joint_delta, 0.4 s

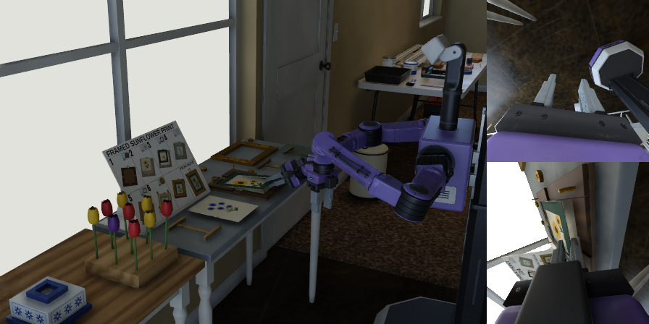R joints 86 -12 82 60 1 90 -25, 658 130 38, 87 -9 -48, -48 5 -87, 14. L joints 170 92 26 119 47 134 -51, 392 404 91, 0 0 -100, -51 -86 0, 45. Torso joints 571. Base. Camera -39 2163 881, 35 -87 -34, -93 -37 0

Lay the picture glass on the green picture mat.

R503506522508549515462500 B500500500
